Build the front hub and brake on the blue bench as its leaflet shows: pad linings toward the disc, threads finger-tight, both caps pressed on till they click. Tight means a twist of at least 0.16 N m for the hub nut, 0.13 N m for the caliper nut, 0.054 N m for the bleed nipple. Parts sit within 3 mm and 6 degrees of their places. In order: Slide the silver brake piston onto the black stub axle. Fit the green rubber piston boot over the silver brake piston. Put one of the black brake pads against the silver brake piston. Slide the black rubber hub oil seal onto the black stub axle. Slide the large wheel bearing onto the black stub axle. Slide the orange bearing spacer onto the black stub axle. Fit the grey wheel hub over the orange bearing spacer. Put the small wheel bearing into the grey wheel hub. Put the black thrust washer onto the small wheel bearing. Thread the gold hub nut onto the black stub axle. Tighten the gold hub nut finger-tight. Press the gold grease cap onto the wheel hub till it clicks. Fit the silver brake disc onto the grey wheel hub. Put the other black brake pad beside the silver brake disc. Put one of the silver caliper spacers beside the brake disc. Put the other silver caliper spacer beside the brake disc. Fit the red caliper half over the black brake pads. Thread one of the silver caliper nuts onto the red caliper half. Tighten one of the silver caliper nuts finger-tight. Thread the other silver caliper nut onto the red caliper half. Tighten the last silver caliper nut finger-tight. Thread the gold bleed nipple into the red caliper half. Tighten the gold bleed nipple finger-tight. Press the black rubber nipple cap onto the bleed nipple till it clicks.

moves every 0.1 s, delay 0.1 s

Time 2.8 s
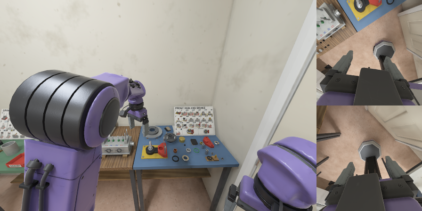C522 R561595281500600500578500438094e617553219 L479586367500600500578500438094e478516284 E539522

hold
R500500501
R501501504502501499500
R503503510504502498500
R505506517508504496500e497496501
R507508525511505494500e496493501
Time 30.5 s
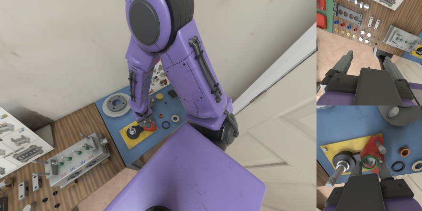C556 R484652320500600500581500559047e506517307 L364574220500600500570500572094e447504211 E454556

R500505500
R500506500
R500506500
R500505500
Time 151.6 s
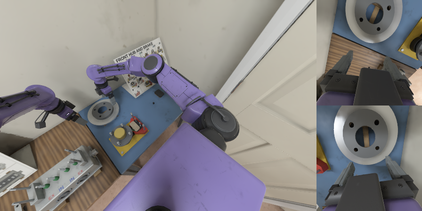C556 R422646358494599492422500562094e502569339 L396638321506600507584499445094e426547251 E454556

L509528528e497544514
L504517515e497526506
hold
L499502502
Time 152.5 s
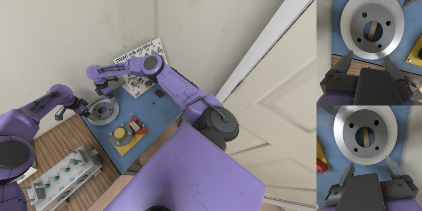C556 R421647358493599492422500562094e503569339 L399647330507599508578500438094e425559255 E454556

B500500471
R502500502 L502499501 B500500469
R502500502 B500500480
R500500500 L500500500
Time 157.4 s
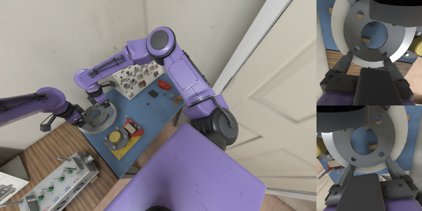C556 R433631330497600497423500564094e514542338 L412630306503600504577500436094e435523239 E454556

R535479448 L553480471
R535480448 L554482471
R535484449 L554485471
R535489449 L553490471
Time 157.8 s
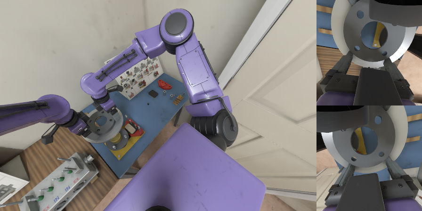C556 R446626317497600496423500564094e523533337 L426626293503600504577500436094e443513230 E454556

R530497454 L547499475
R521507462 L538509483
R510515473 L527516493
R501519482 L518520502
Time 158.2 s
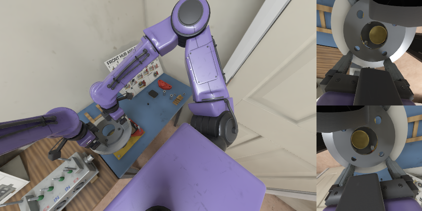C556 R458628307497600496423500564094e526530336 L437628283503600504577500436094e447510227 E454556

R495518488 L512519508
R494516489 L510516509
R493509489 L509510509
R493502489
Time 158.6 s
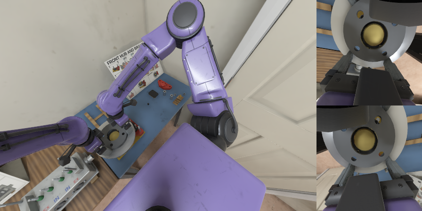C556 R460636305497600496423500564094e523532336 L439636281504600504577500436094e447513230 E454556

hold
hold
hold
R493495490 L509496510
R493498490 L509498510
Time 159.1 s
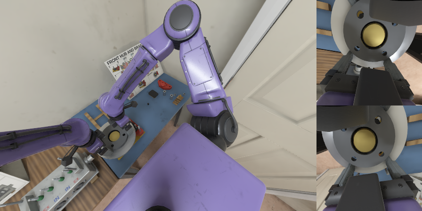C556 R460637305497600496423501564094e523532336 L439637281504600504577499436094e446513231 E454556

R493500490 L509500510
R492501490 L508502510
R492501490 L508502510
R492501490 L508502510
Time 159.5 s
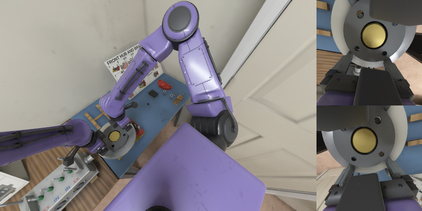C556 R460640305497600496423501564094e521533336 L439639281504600504577499436094e446515233 E454556

R492502490 L509502509
R492502490 L509502510
R492504490 L508504510
R492506490 L508507510
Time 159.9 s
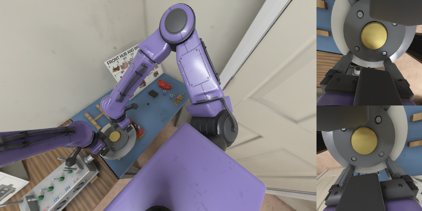C556 R460643305497600495423501564094e520534336 L439642281504600504577499436094e445516235 E454556

R492507490 L508508510
R492507490 L508508510
R492504490 L508505510
R492503490 L509504510
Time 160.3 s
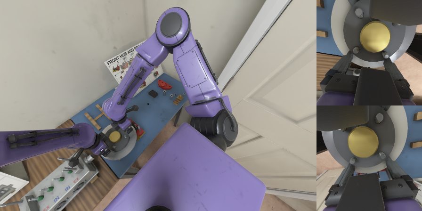C556 R460647305497600496423501564094e517536336 L439647281504600504577499436094e444519238 E454556

R493500490 L509501510
R493498489
hold
hold
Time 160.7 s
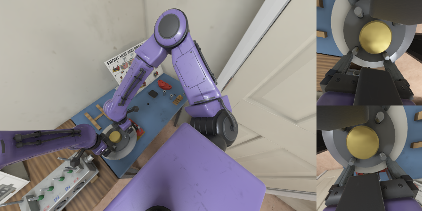C556 R459648306496600496423500564094e516536336 L439648281503600504577500436094e444519239 E454556

R499496497 L503497502
R505493504 L497494495
R507483507 L495485493
R509471510 L493474491502498498500
R510461517499500500500e539490506 L494467493501492499500
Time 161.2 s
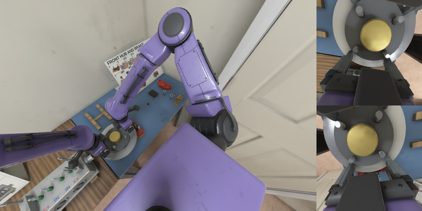C556 R461645307494600493424500565094e523535338 L438645280506600507577500436094e441516234 E454556

R513457527500500499500e546490506 L493464495500485500500
R519465542501500498500e550497509 L491464495499480500500
R524479554e550504510 L487464494498477500500
R527494562502501498500e546512511 L482466492498476500500
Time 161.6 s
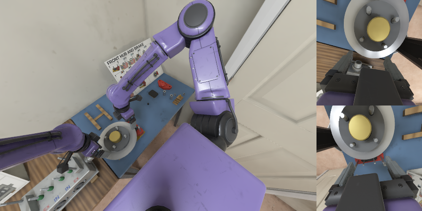C556 R465632317494600493424500565094e539533341 L435634279504600509586501449094e445510226 E454556

R528504565e541517511 L477469491498476501500
R528510565503501498500e535519510 L473472490498477501500
R528514564503500498490e531520509 L470475490498477501500
R529516564503500498500e526520507 L468478490498477500500
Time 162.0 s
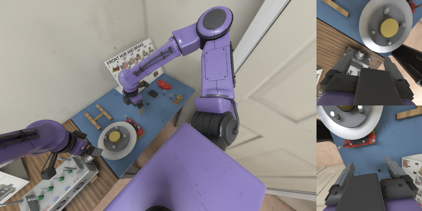C556 R474633337495600495424500565094e551539345 L428623275502600507597500474094e449506219 E454556

R529517565502500498500e523521506 L466480491498476500500
R529517565502501497500e519520506 L465482491498476500500
R528518565502501498500e514521506 L464483491498476500500
R528518564503501498500e511519505 L464485490498477500500
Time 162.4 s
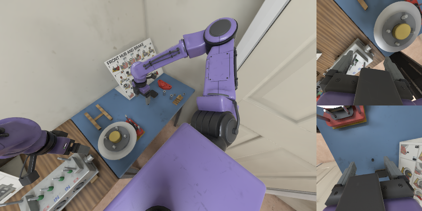C556 R483638358497600496424500565084e558546347 L417617272500600506600500501094e450505217 E454556

R528520563503500498500e507518505 L464486488498477500500
R527523560503500498500e501518506 L465487486498477500500
R524528554503500498500e496518507 L466487483498477500500
R518529539e493515506 L468489479498476500500
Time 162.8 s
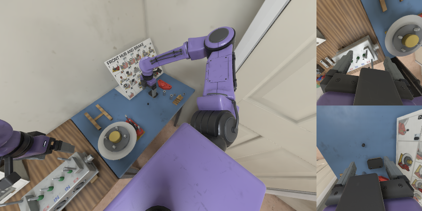C556 R491645378499600498424500566084e560552349 L405612268499600503596500528094e449505217 E454556

R511527524e492513505 L469490476498476500500
R505518511e494508503 L471491473498476500500
Re497505502 L473491471499477499500
L474492472499478499500
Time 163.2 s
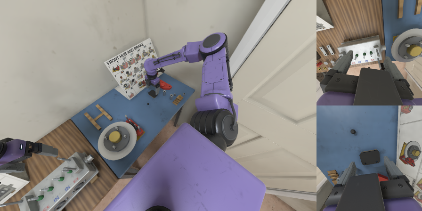C556 R495653386500600499425500566084e558555350 L395608260499600501585500553094e449505216 E454556

L474494474499479499500
L476498479498484500500
L480501485499490500500
L487503491
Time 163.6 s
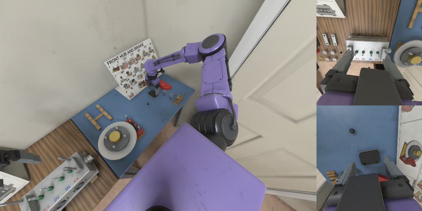C556 R495653387500600500424500566084e558556350 L387607252500600500571500570094e446506216 E454556

hold
hold
hold
hold
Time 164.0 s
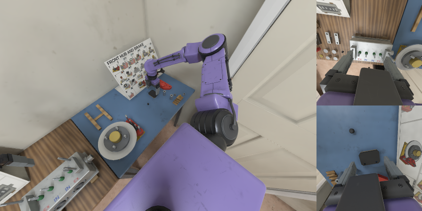C556 R495653387500600500425500566084e558556350 L384608251500600500570500572094e445506216 E454556

R500508501
R499517501
R499525501
R499528501500501500500
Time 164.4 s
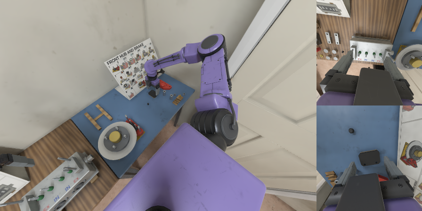C556 R495657387500600500424500566084e556557351 L384608251500600500570500572094e445506216 E454556

R500524500
R500518500
R500510499
hold
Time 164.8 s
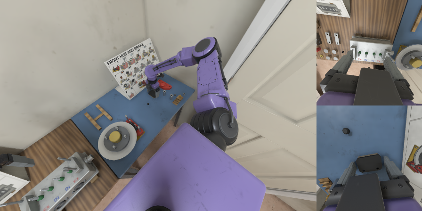C556 R495664387500600500425500566084e553560352 L384608251500600500570500572094e445506216 E454556

R500501500
hold
hold
R500500500500500500460
R500500500500500500460
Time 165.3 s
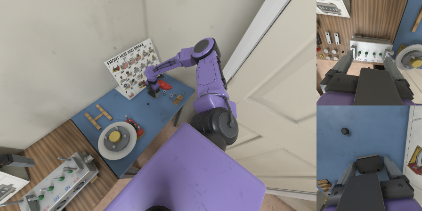C556 R495665387500600500425500566075e553560352 L384608251500600500570500572094e445506216 E454556

R500499500500500500460
R500499500500500500490
R500494499500500500490
R499485497500500500490
R495475487
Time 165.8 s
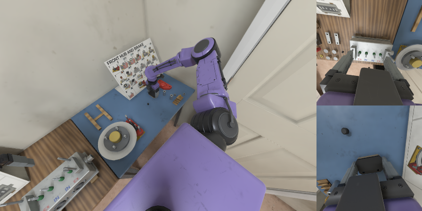C556 R495664386500600500425500566072e553559351 L384608251500600500570500572094e445506216 E454556

R489469472e510483495
R483467458e507480494
R479469448e503480494
R477472444500499499500
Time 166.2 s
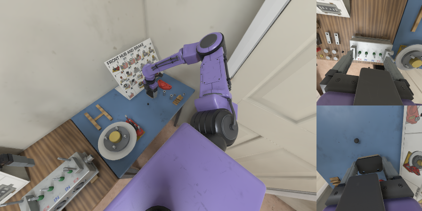C556 R490654376500600500425499566072e556553350 L384608251500600500570500572094e445506216 E454556

R477475442
R477476442
R476476442499499500500
R476475442e483478492
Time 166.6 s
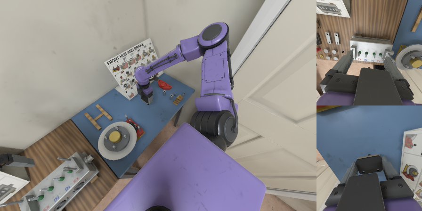C556 R483646357500600501425500566072e552545347 L384608251500600500570500572094e445506216 E454556

R476475441e480478491
R477476441e477478490
R477476442e473477488
R476478441e470477486
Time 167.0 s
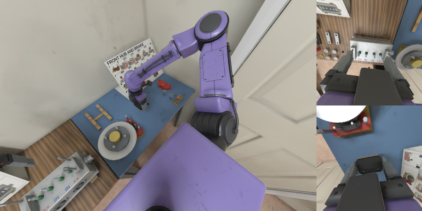C556 R475638338500600500424500565072e545537344 L384608251500600500570500572094e445506216 E454556

R476481441e467479484
R476489442e462483484
R478501445499499500500e458489485
R482512455e460496489
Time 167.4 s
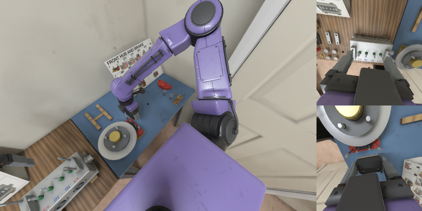C556 R467633319500600501424500565072e533531339 L384608251500600500570500572094e445506216 E454556

R488519470e468503493
R494518485e480506498
hold
hold
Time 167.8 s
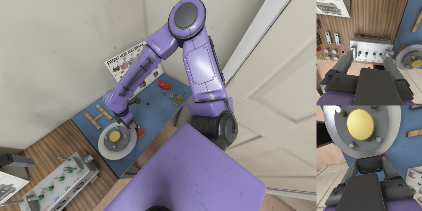C556 R464639312500600500424500565072e525532337 L384608251500600500570500572094e445506216 E454556

hold
hold
hold
hold
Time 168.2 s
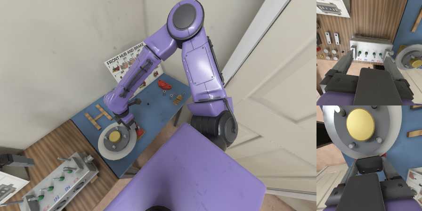C556 R464639312500600500424500565072e525532337 L384608251500600500570500572094e445506216 E454556

R500501500
R500502500
R500504500
R500505500
R500506499
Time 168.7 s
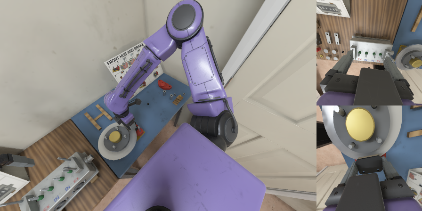C556 R464640312500600500424500565072e524532337 L384608251500600500570500572094e445506216 E454556

R500507499
R500507500
R500507500
R500506500
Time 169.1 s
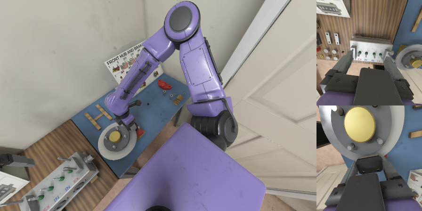C556 R464643312500600500424500565072e522533337 L384608251500600500570500572094e445506216 E454556

R500506500
R500506500
R500507500
R501507500
